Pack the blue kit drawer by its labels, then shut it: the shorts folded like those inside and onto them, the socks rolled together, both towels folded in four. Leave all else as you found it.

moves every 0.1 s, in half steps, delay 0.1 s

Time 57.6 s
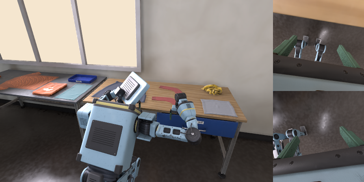C525 R578697517500600500594501467110e586677448 L486705579500600499594499466110e421683607

hold
E509496
E533487
E566474
E598462
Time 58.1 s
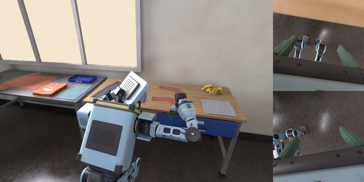C525 R578698517500600500594501467110e586677448 L486705579500600499594499466110e421683607

E620454
E626451
E617454
E592464
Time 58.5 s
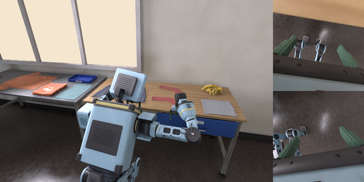C525 R578698517500600500594501467110e586677448 L486705579500600499594499466110e421683607

E558477
hold
hold
hold
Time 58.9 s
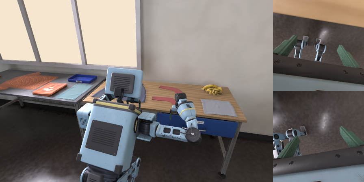C525 R578698517500600500594501467110e586677448 L486705579500600499594499466110e421683607

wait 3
E501500
E516500
E544500
E578500
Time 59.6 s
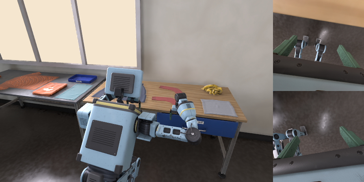C525 R578698517500600500594501467110e586677448 L486705579500600499594499466110e421683607

E605500
E619500
E615500
E593500
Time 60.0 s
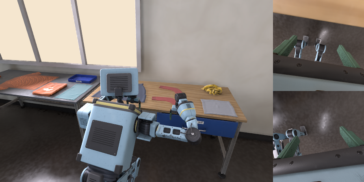C525 R578698517500600500594501467110e586677448 L486705579500600499594499466110e421683607

E559500
hold
hold
hold
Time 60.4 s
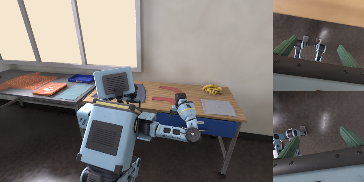C525 R578698517500600500594501467110e586677448 L486705579500600499594499466110e421683607

hold
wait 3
R500496500 L500496500
R500488500e502494501 L500488500e499488497
R500480500e501482498 L501478498e496476494
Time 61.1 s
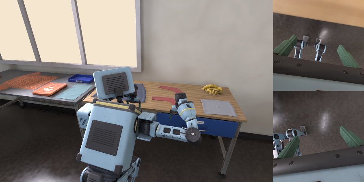C525 R578697517500600500594501467110e586677448 L486704579500600499594499466110e421681607

R499472497e501472498 L499470497e495468491
R499466497e501466498 L498466499e493462491
R500458500e501462498 L500460500e493456491
R500452500500500500500e502456501 L500452500e496454489
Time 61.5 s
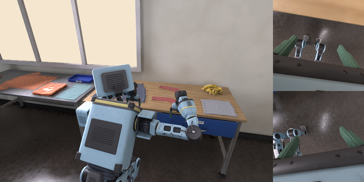C525 R578691517500600501594501467110e586672448 L486698579500600500594499466110e420675605

R500452500e501456498 L500450500e496452489
R500454500503500499500e500458496 L500456500503500499500e494452489
R499452497e499458493 L500458500e493454491
R498448495503500499500e496458489 L500456500500500500500e495452491
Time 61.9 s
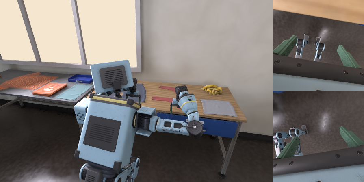C525 R578679517500600502594501467110e586660448 L486686579501600501594499466110e419662603

R497448492503500497500e496458489 L500456500e495452491
R499450493503500497500e496458489 L500458500e495454491
R498450495503500499500e498460490 L500460500e495456491
R498450495504500500500e497460492 L500458500e497454492
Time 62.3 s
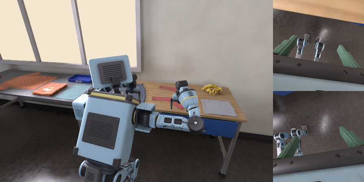C525 R577667515501600505594500467110e586650446 L486676579501600500594499466110e418651601

R498448495504500500500e496462489 L499456502e497454492
R498448495503500497500e498460490 L500456500e497454492
R498448495503500497500e497460492 L500456500e497454492
R498448495503500499500e497460492 L500456500e499454493
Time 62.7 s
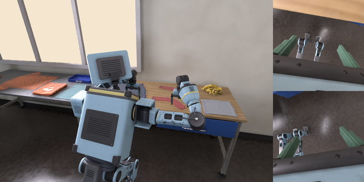C525 R577656514503600509594500467110e585641444 L486667579501600500594499466110e417641599

R498448495503500499500e497460492 L502456501e499454493
R498448495503500497500e497460492 L502456501e499454493
R498448495503500497500e497460492 L500454500e496452494
R498444495505500498500e497460492 L498452499e496450494
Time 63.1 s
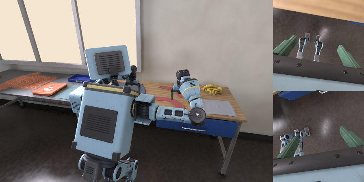C525 R576644513504599512594500467110e584632442 L486657579501600500594499466110e416631597

R498444495505500498500e497460492 L500454500e496452494
R499442493505500498500e498458490 L500456500e497452492
R497442492505500498500e496458489 L500456500e497452492
R497440492505500498500e496458489 L500456500e495450491
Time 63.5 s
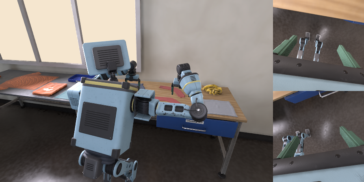C525 R576631511505598517594501467110e584622440 L486646579501600500594499466110e416620596

R496434489508500497500e497456488 L500454500e495448491
R496432489508500497500e495456487 L500454500e496448489
R495432487508500497500e496456485 L500454500e494448489
R495436487508500497500e496456485 L500462500e492452488
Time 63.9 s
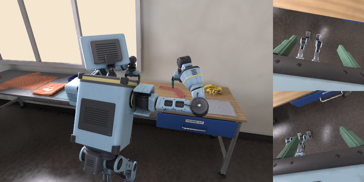C525 R575619509507597523595501467110e583615438 L486637579501600500594499466110e415611594

R497444488508500497500e494458484 L499470502e492456488
R496458489506500496500e494468484 L499480502e494466489
R497472492505500498500e496480489 L500488500e497480492
R500484496e498490495 L500496500497500501500e497492497
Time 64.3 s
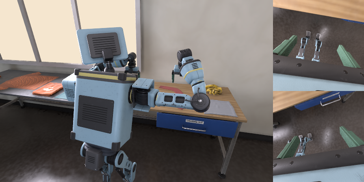C525 R574606506510596528595500468110e582606435 L486630579501600500594499466110e413601591

R501494498
hold
L500496500
L500496500
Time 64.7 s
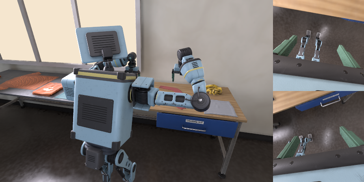C525 R574605506510595529595500467110e581605434 L486630579500600499594500466110e413601591

hold
E490506
E465519
E432536
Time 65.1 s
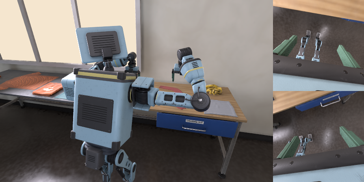C525 R574605506510595529595500467110e581605434 L486630579500600499594499466110e413601591

E401552
E383562
E382563
E399554
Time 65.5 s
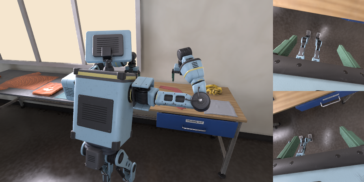C525 R574605506510595529595500467110e581605434 L486630579500600499594499466110e413600591

E431537
hold
hold
hold
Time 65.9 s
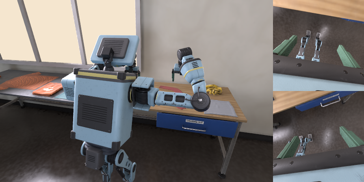C525 R574604506510595529595500467110e581605434 L486630579500600499594499466110e413600591

hold
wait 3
E489499
E464497
E431495
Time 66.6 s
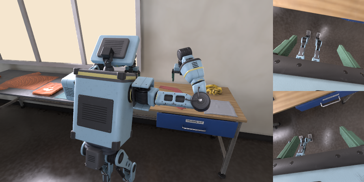C525 R574604506510595529595500467110e581605434 L486630579500600499594499466110e413600591

E403493
E389492
E395492
E420493
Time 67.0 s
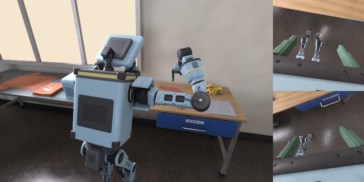C525 R574604506510595529595500467110e581605434 L486630579500600499594499466110e413600591

hold
hold
hold
hold
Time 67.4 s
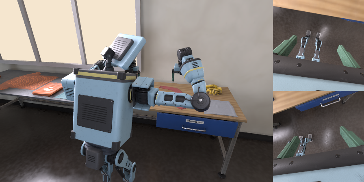C525 R574604506510595529595500467110e581605434 L486630579500600499594499466110e413600591

hold
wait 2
B500499498
B501496490
B503491477
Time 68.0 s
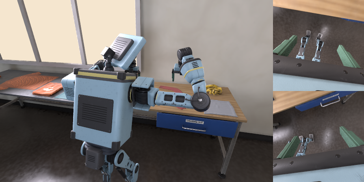C525 R575604504510595529594500466110e582605432 L488630579500600499594499465110e415600591

B504485464
B505479453
B506475443
B507472435
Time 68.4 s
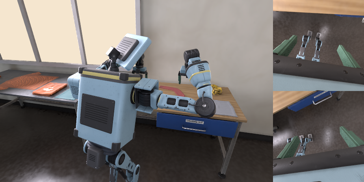C525 R586604485514595528589500454110e582605412 L510630570500600499588499452110e440600593

B507470430
R500500500 B507469428
B507470428
B507471430
